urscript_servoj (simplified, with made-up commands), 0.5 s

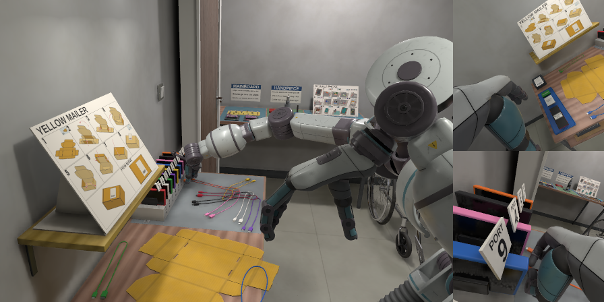R joints 115 46 -116 52 -116 71 -51, 887 -671 23, 26 -6 -96, -24 -97 -1, 0, tips 20 49 132, 26 76 139, 9 56 78. L joints 25 83 51 130 92 -101 35, 455 448 481, 0 0 -100, -100 0 0, 119, tips 21 14 152, 30 -130 154, 6 -130 154. Torso joints 420. Base. Camera 566 998 825, 7 -94 -35, -100 -8 2
right: servoj([2.0015, 0.7996, -2.0172, 0.9129, -2.0245, 1.2318, -0.8888])
right: rq_move(255)
right: set_thumb([0.020, 0.049, 0.132])
right: set_index([0.026, 0.076, 0.139])
right: set_middle([0.009, 0.056, 0.078])
left: servoj([0.4331, 1.4414, 0.8925, 2.2748, 1.6068, -1.7701, 0.6167])
left: rq_move(0)
left: set_thumb([0.021, 0.014, 0.152])
left: set_index([0.030, -0.130, 0.154])
left: set_middle([0.006, -0.130, 0.154])
set_torso([0.420])
set_base([0.000, 0.000, 0.0000])

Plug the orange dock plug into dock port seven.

right: servoj([2.0058, 0.8022, -2.0131, 0.9211, -2.0255, 1.2168, -0.9040])
right: set_thumb([0.020, 0.047, 0.132])
right: set_index([0.026, 0.078, 0.139])
left: servoj([0.4340, 1.4400, 0.8940, 2.2757, 1.6074, -1.7721, 0.6167])
set_base([0.001, 0.000, 0.0032])
